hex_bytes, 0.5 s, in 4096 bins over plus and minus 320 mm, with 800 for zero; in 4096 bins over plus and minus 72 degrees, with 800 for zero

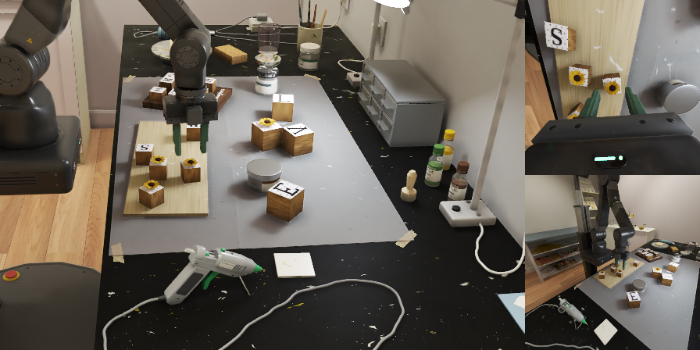R -126 677 1295, 0 100 0, 95 0 30, 46. Base. Camera 764, 2 49 87, 100 -5 0

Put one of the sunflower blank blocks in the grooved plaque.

8007FF8EF7FF7F37E4956800800800
